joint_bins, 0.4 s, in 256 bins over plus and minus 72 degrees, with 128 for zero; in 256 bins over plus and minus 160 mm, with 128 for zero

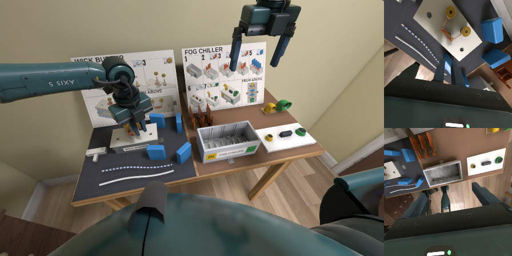R joints 124 49 -105 93 -67 100 -137, 458 -262 345, -1 0 -100, 0 -100 0, 110. L joints 98 25 -105 93 -84 78 -84, 476 86 140, 0 0 -100, 51 -86 0, 16. Torso joints 402. Base. Camera 106 -16 526, 66 -14 -74, -21 -98 0

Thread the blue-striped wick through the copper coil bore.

128 128 128 128 128 128 128 255 130 130 124 150 124 123 211 37 128 128 128 128
